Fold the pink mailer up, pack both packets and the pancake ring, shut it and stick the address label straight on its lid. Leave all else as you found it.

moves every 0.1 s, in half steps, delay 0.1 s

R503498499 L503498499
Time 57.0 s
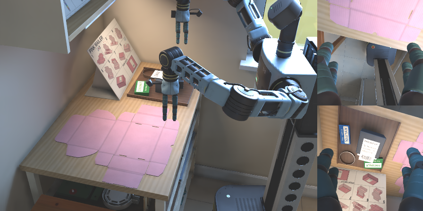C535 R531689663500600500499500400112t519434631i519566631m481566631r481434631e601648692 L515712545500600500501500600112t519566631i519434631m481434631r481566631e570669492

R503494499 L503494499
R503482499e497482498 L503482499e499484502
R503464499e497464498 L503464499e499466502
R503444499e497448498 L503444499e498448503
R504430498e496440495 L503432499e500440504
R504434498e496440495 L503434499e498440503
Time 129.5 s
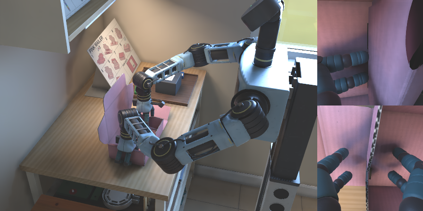C535 R491760581505600498476499403069t519458632i519543632m481538620r481462620e550695623 L473770526495599488469487406007t519514608i519491603m481490603r481514608e512705467

Rt500501490i500496489
Rt500502492
Rt500501496
R495498497 L497532486
R495490497 L495528485499500497500
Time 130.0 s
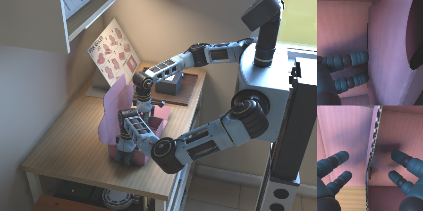C535 R491760581505600498476499403060t519462620i519538620m481538620r481461620e550695623 L473770526495599488469487406007t519514608i519491603m481490603r481514608e512705466

R498472503496502502500 L495526485
R506452513490506508500
R512436522485510512500
R516428527481514514500 L497526486499498497500
R524438548476514515500
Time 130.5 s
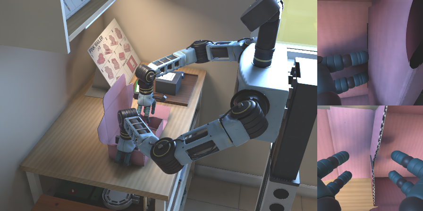C535 R492751584499600491472492404060t519462620i519538620m481538620r481461620e555692630 L473770526495599487469486406007t519514608i519491603m481491603r481514608e512705466

R531462582467510514500
R538488615460506515500
R544504635455502514500
R541528629458500514500
R532560601464500512500
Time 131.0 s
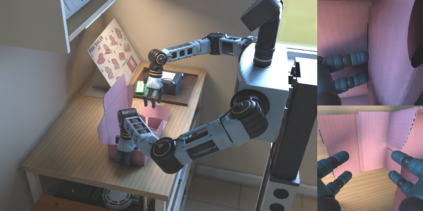C535 R499747604489593466470464411060t519462620i519538620m481538620r481462620e577690646 L473770526495599487469486406007t519514608i519491603m481491603r481514608e512705467

R517578558475500510500
R503580514
R490562475
R481542445
R474524429
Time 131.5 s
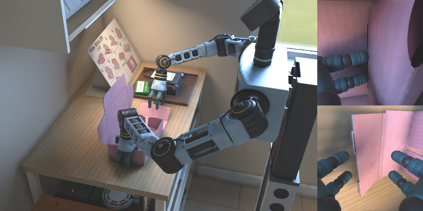C535 R501759609485588456472453416060t519462620i519538620m481538620r481462620e582693646 L473770526495599487469486406007t519514608i519491603m481491603r481514608e512705466

R472512425
R475498432498500499500
R480482447497500501500
R484464459493500503500
R487448465490500505500r500501500
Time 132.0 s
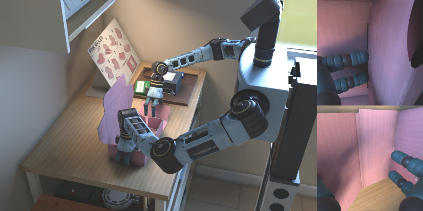C535 R497759596485588455472452417061t519461620i519538620m481538620r481461620e576697643 L473770526495599487469486406007t519514608i519491603m481491603r481514608e512705467

R488438464482500505500
R486432463477500507500r500502500
R484432454471500508500t500502500
R480436447467500510500
R478444441464500512500r500503500
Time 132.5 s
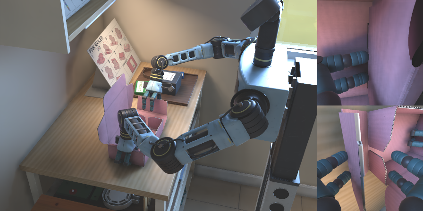C535 R494746589481579442475439425061t519461620i519538620m481538620r481461620e577695643 L473770526495599487469486406007t519514608i519491603m481491603r481514608e512705466

R477452436463500514500
R476464437463500514500
R478474441462500511500
R485478464467500510500
R498474496
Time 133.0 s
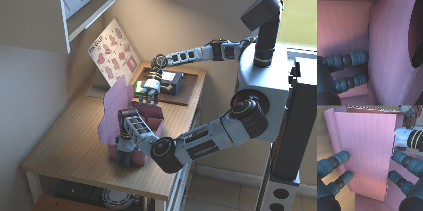C535 R491738578475562425480421442059t519463620i519538620m481538620r481463620e576699641 L473771526495599487469486406007t519514608i519491603m481491603r481514608e512705467

R511470538t500499500
R526468578
R533476604r500500501
R539492620
R542514624r500499500
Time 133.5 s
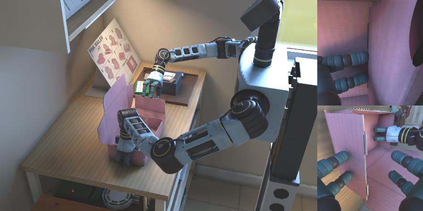C535 R496733592474558423482418445060t519462620i519538620m481538620r481463621e585695646 L473770526495599487469486406007t519514608i519491603m481491603r481514608e512705467

R539534625
R536556611504498498500
R529576592507498497500
R519584562
R511580528508500495500
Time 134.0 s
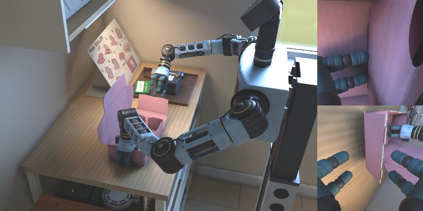C535 R502742612474559423482419444060t519462620i519538620m481538620r481462620e590694648 L473770526495599487469486406007t519514608i519491603m481491603r481514608e512705466

R501562506507500497500
R499538494
R496518495
hold
hold
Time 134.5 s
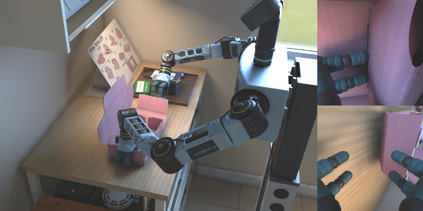C535 R503752615475561425481421442060t519462620i519538620m481538620r481462620e589697646 L473770526495599487469486406007t519514608i519491603m481491603r481514608e512705467

hold
hold
hold
R495502497
R493502496
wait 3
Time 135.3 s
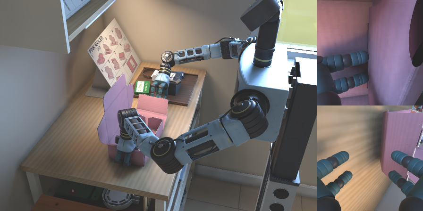C535 R503752614475561425481421442060t519462620i519538620m481538620r481462620e589697646 L473770526495599487469486406007t519514608i519491603m481491603r481514608e512705467

R492508483t500503498i500497498m500497498r500503498
R486516467497500501500t500505499i500492499m500492499r500507499
R481518448496500502500t500504497i500496497m500496497r500504497
R475514434494500501500t500505499i500492498m500491498r500508498
R473508423494500501500t500499500i500502500m500502500r500498500
R470502417494500501500t500499499i500501499m500501499r500499499
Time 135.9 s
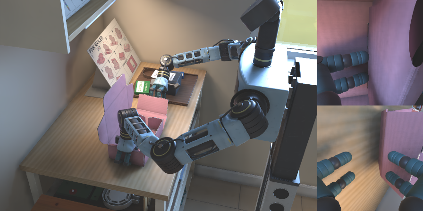C535 R500754607475559424481419444047t519468617i519531618m481531618r481469618e586701644 L473770526495599487469486406007t519514608i519491603m481491603r481514608e512705467

R470492414494500501500
R470480414493500503500t500500499
R470470417m500501499
R471466420494502501500
R472466425499502502500i500501500
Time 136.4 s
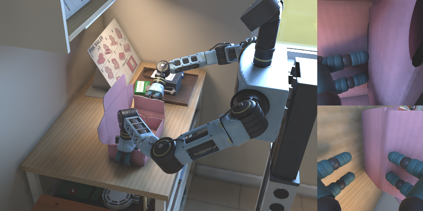C535 R495752592474556421483417447050t519466617i519533617m481533617r481467617e583703642 L473770526495599487469486406007t519514608i519491603m481491603r481514608e512705467

R476468430503500499500m500502500
R478476438509500496500m500501500
R480484449518500495500
R485492460527500491500
R489500469536500488500i500502500
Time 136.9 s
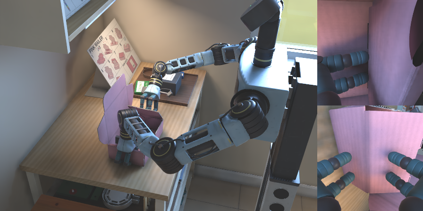C535 R491746579475560424481420443050t519466617i519533616m481533616r481467617e576702640 L473770526495599487469486406007t519514608i519491603m481491603r481514608e512705467

R491506477543500485500
R492510483549500484500
R493512486550500482500m500501501
R493512488551500483500e444468481
R493514488551500483500i500502501
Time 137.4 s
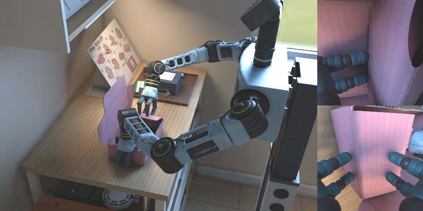C535 R490748576482581445474442423051t519466617i519533616m481533616r481467617e567696638 L473771526495599487469486406007t519514608i519491603m481491603r481514608e512705467

R494516491550500485500i500501500
R494518491549500484500m500501501
R495518492546500484500
R495520492546500484500
R496518495543500485500
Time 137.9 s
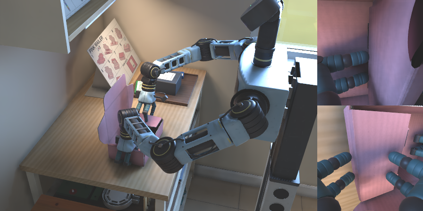C535 R489751575490595471470469410051t519466617i519534617m481534617r481467617e558693633 L473771526495599486469485406007t519514608i519491603m481491603r481514608e512705467

R496514495533500490500
hold
hold
hold
hold
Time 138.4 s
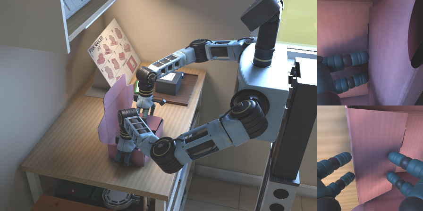C535 R489753575496599490469489406051t519466617i519533616m481534617r481467617e551691627 L473771526495599486469485406007t519514608i519491603m481491603r481514608e512705467

R498502496501500498500m500500499
R498504496t500507495i500494495m500493495r500506495
R498514499507500497500t500511492i500490493m500489492r500510492
R498524499512500496500i500490493m500490493r500507495
R500530500512500496500t500497502i500491496m500491495r500497502
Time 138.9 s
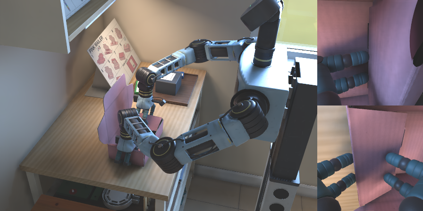C535 R490754576497600492469492405037t519474611i519526611m481526611r481473612e550691626 L473771526495599487469486406007t519514608i519491603m481491603r481514608e512705467

R500534500t500503499i500496499m500497499r500505498
R499534502t500510495i500489495m500490496r500516492
R500532504t500509495i500494498m500494498r500513494
R500530504t500506496i500493496m500494496r500509495
R499530502i500495496m500496496
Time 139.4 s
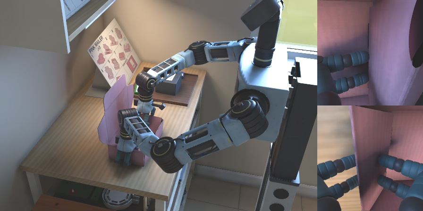C535 R490759577498600496468495405022t519479608i519518608m481518608r481480608e550693625 L473771526495599486469485406007t519514608i519491603m481491603r481514608e512705467

R499526502503500499500t500506499i500492496m500493496r500508497
R499524502t500507498r500508497
R500522504504500498500
R501524506505500496500i500495498m500495498
R501524506507500497500i500494497m500495497
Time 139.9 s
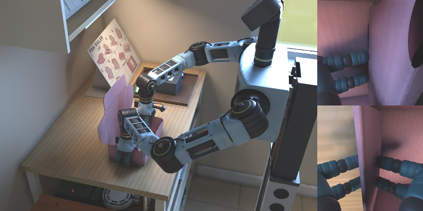C535 R490762579499600497468497405013t519484607i519513604m481514604r481485605e551694624 L473771526495599486469485406007t519514608i519491603m481491603r481514608e512704467

R500526507509500496500t500504498m500495497
R502528508509500496500m500495498r500505500
R502530508i500496499r500505499
R500532507507500497500i500496499r500505499
R501530506507500497500i500497500m500498500r500503500
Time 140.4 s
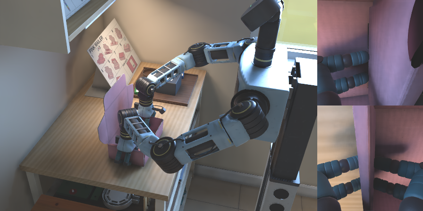C535 R491765579500600502468502405008t519487606i519511602m481510602r481487605e550694623 L473771526495599486469485406007t519514608i519491603m481491603r481514608e512705467

R501528506508500495500t500500499i500500502m500500502r500500502
R502526508510500495500t500499500i500501503m500502503r500498503
R502526508510500495500t500498500i500503503m500503503r500497503
R501522510509500496500i500503503m500503503r500499499
R502524508509500496500t500499503i500504506m500504506r500498502
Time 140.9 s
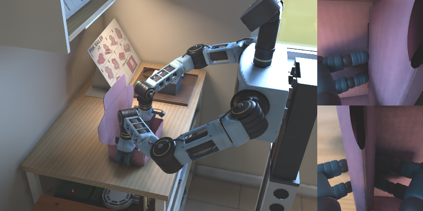C535 R491769580502600508468509406012t519485606i519513604m481513605r481486607e548695620 L473771526495599486469485406007t519514608i519491603m481491603r481514608e512704467

R502528508i500504507m500503507r500499502
Rm500503506
R497502498498500499500 L496502500500500500500
Ri500502503
hold
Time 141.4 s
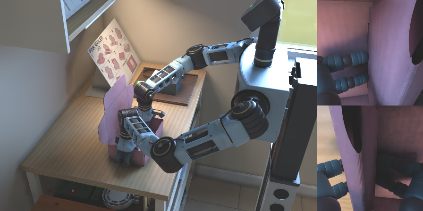C535 R491769581503599511468511406015t519485609i519516609m481515610r481485609e548695619 L473770526495599485469485406007t519515608i519491604m481491604r481514609e512704468

hold
hold
Ri500501502 Lt500499500
Rm500502501
R501510503i500501501 L499510497
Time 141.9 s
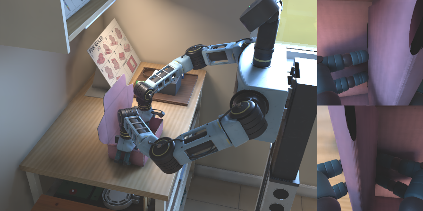C535 R491768580503599510469510406015t519485609i519516610m481516610r481485609e548695620 L472770526494599486469485406008t519514609i519491605m481490605r481515609e512704467

R504524509503500499500 L500522493502500497500
R507536514506500499500 L499530490
R507538514i500501501m500501501 L500530488
R507538514m500501501 L500530488
hold
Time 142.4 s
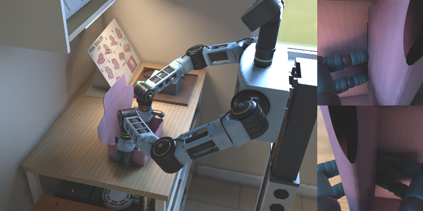C535 R491769580503599511469512406014t519485609i519515608m481515608r481485609e547695619 L472770526495599487469486406007t519514609i519491604m481490604r481514609e512704468

Rm500502503
Ri500502504 Lm500496505
Ri500502505m500502504
Ri500503505
Ri500503506m500503505
R504530512
R503514507m500503506
R501502503i500504507
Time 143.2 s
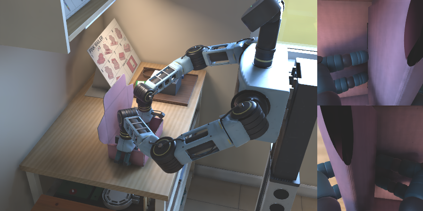C535 R491769580504599512468513406013t519485609i519514607m481515607r481485609e547696618 L472770526495599486469485406007t519514608i519490604m481490604r481514609e512704468

R503498507497500501500
R505496510m500503505
R506500513
R505502510503500499500
Ri500501501m500501500
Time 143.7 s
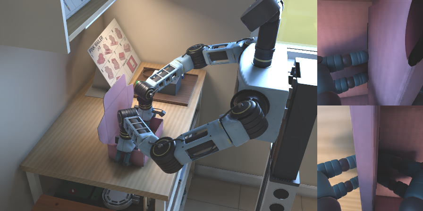C535 R492768582503599511468511406017t519485609i519518613m481518613r481485609e548695620 L472770526495599486469485406007t519514608i519491603m481490604r481514609e512704467

R501506506i500499500m500499499
Ri500498499m500498498
Ri500497498m500497497
Ri500496498m500496497
Ri500496498m500496497
R501506503i500495497m500495496
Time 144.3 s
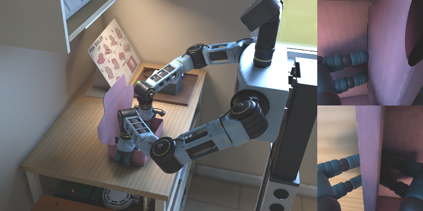C535 R492768582504599512468513406018t519485609i519519612m481518612r481485609e548695620 L472770526495599486469485406007t519514608i519491603m481490604r481514609e512704467

R501512503m500495496
R501516503i500495497m500494496
R501520503i500494497
R500524504m500494496
R500528504i500494497
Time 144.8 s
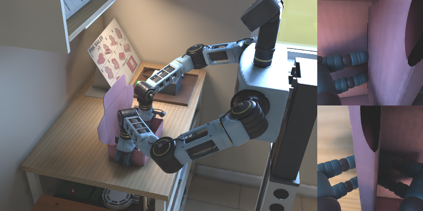C535 R492768582503599512468512406016t519485609i519517610m481517610r481485609e548695620 L472770526495599486469485406007t519514608i519491603m481490604r481514609e512704467

R501532506
R501536506
R500536507i500495498m500495497
R502536508
R502538508
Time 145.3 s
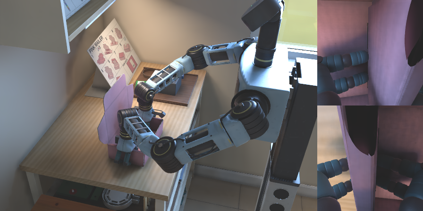C535 R491769581503599511468511406014t519485609i519515608m481515608r481485609e548696620 L472770526495599486469485406007t519514608i519491603m481490604r481514609e512704468

Ri500496500
Rm500497499
Ri500497501m500497500
Ri500498502
Rm500498501
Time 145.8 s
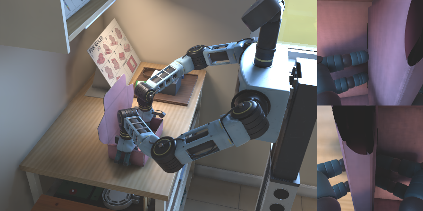C535 R491769581503599510469510406013t519485609i519514607m481513607r481485609e548696620 L472770526495599486469485406007t519514608i519491603m481490604r481514609e512704468

Ri500499503
Rm500499502
Ri500499504
R502530508t500492500i500509504m500509503r500492500 L498524492i500497503m500497503
R501512506503500499500t500482507i500523512m500523511r500481508 L499510494i500499501m500499501
R499494502499500502500t500475518i500538524m500538523r500474520 L499494497504500498500t500502500i500498500m500498500r500502500
R498486496494500501500t500480518i500540524m500540523 L501484498513500494500t500504500i500496500m500496500r500504500
R500484493492500502500i500537520m500538520r500487512 L502468497519500493500t500507500i500493501m500493501r500507500
R499480490493500500500t500496504i500536510m500535510 L500450496519500493500t500516506i500483510m500483510r500517506
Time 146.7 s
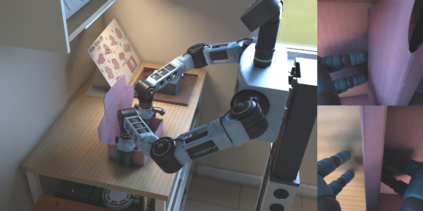C535 R491766582502600509468509406044t519461625i519521621m481523621r481462625e549695622 L473770526496599487469487406011t519516609i519489604m481489604r481516609e512704467

R499460490496500500500i500532503m500530503 L498430496515500495500t500526518i500472525m500472525r500528521
R498428492496500500500i500525499m500522499 L498406496512500496500t500519519r500524520
R503392502493496503500i500503498m500504498 L501384491510502495500t500509512i500483515m500483515r500514513
R516386520493486503500i500491499m500490499 L510374478508510495500t500503505i500492506m500492506
R524402541493474503500i500487499m500487499 L513378458507522497500i500496502m500496502
